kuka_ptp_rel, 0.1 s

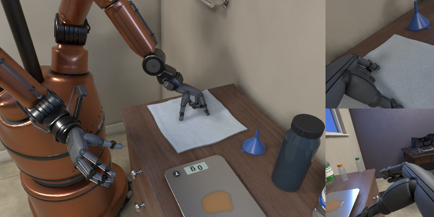R joints 22 19 10 142 11 -65 41, 501 -276 995, 86 29 -42, 38 -91 17, 81, tips 13 -10 103, 18 89 104, 3 90 105, -11 90 102. L joints -47 53 -45 112 41 -10 25, 562 83 873, 27 -29 -92, -75 -66 -1, 55, tips 13 8 104, 13 -82 106, 5 -37 62, -9 -33 55. Torso joints 55. Camera 768 -603 1442, -34 72 -61, 91 42 -1

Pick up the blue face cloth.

R: PTP_REL {A1 0.06, A2 0.16, A3 -0.05, A4 -0.07, A5 -0.12, A6 -0.05, A7 0.06}
L: PTP_REL {A1 0.08, A2 0.12, A3 0.10, A4 -0.09, A5 0.14, A6 -0.04, A7 -0.10}
L: GRIP(54.7)
